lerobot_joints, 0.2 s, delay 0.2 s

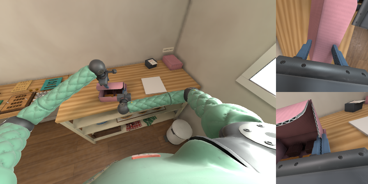R joints 49 32 -91 117 -33 -97 96, 698 -47 103, 97 -19 -13, -19 -98 -1, 2. L joints 53 35 -58 120 49 -100 -33, 704 77 205, 33 -6 -94, -93 17 -33, 58. Torso joints 807. Base. Head -15 49. Camera 137 -19 713, 63 -17 -76, -26 -97 0
{"right_j1.pos": 49.5, "right_j2.pos": 32.5, "right_j3.pos": -91.4, "right_j4.pos": 117.1, "right_j5.pos": -33.2, "right_j6.pos": -97.0, "right_j7.pos": 95.8, "right_grip.pos": 2, "left_j1.pos": 52.9, "left_j2.pos": 35.1, "left_j3.pos": -58.4, "left_j4.pos": 119.9, "left_j5.pos": 49.0, "left_j6.pos": -100.5, "left_j7.pos": -32.9, "left_grip.pos": 52, "t1.pos": 807.4, "forward.pos": 0.0, "left.pos": 0.0, "turn_left.pos": 0.0, "pan.pos": -14.9, "tilt.pos": 49.0}

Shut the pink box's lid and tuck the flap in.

{"right_j1.pos": 49.4, "right_j2.pos": 32.5, "right_j3.pos": -91.2, "right_j4.pos": 117.2, "right_j5.pos": -32.8, "right_j6.pos": -97.0, "right_j7.pos": 95.9, "right_grip.pos": 0, "left_j1.pos": 51.6, "left_j2.pos": 34.2, "left_j3.pos": -60.0, "left_j4.pos": 115.1, "left_j5.pos": 46.1, "left_j6.pos": -96.0, "left_j7.pos": -35.4, "left_grip.pos": 30, "t1.pos": 807.2, "forward.pos": 0.0, "left.pos": 0.0, "turn_left.pos": 0.0, "pan.pos": -14.8, "tilt.pos": 49.0}
